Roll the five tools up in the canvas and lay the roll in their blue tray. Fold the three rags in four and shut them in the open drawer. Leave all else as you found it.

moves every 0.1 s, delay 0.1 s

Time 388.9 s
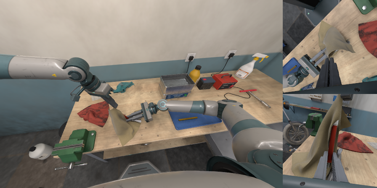C549 R474655329408535481479497598014e615610318 L463617330532594505412528538001e363536300 E492548

hold
hold
hold
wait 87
L498492500
L499495500
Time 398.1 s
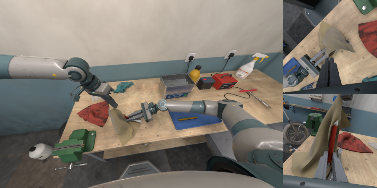C549 R474655329408535481479497598014e615610318 L463617330532594505412528538001e363536300 E492548

L500498500
L500499500
L501500500
L501501500
L502502500
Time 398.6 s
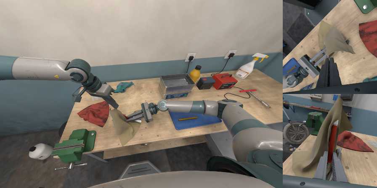C549 R475657329408536481479497598014e615609318 L464619330532595504412528538001e363537301 E492548

L502503500
L501502499
L500500499
hold
hold
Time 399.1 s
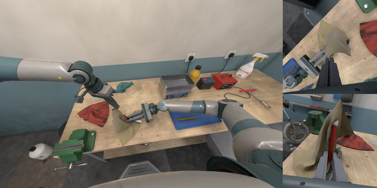C549 R475658329409537481479498598014e615609318 L465620331532595504412528538001e364539302 E492548

hold
hold
L500499499
L501501499
L501502499
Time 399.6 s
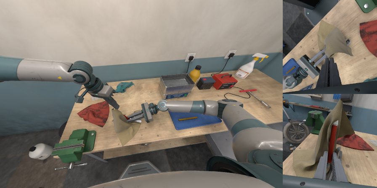C549 R475658329409537481479498598014e615609318 L465621331532595504412528538001e364539302 E492548

L502502499
L501501499
hold
hold
hold
